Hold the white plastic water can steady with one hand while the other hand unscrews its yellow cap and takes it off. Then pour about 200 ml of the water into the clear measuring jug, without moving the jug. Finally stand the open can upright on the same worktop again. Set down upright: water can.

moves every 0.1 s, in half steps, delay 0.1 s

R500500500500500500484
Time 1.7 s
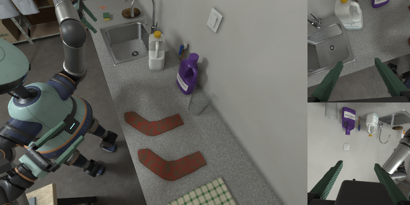C558 R439621297556507583417501556080e389681221 L428624447540590516514512402080e434585374

R506508506501502506500 L515510503500502496500
R516522512502504517500 L539526508498504488500
R526534518505508525500 L564540513498504480500
R531542524503510530500 L580550517499506473500
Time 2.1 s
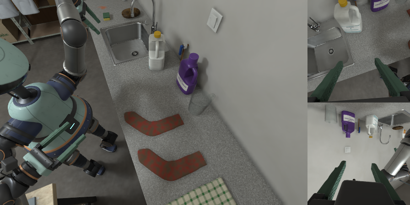C558 R442624298557511581419493558064e389681221 L434628448546588515513510401080e434586375

R533544527501510536500 L586556519498506471500
R532542528502508537500 L589560520499504469464
R532536528500508537500 L590560519498504467500
R532532526497510536500 L589556517499504466500
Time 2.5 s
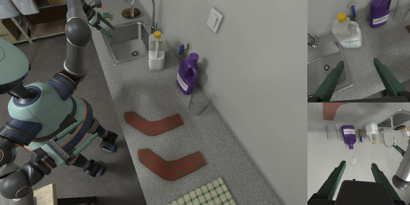C558 R448632304558522578426474562064e392678221 L450639452562578512511506401075e437586378

R531528526495510537500 L589556520499502464500
R528526526495510537500 L589558520499500464500
R528522526493508536500 L589558520501500465500
R527518524490508535500 L588554518501498465500e522516565
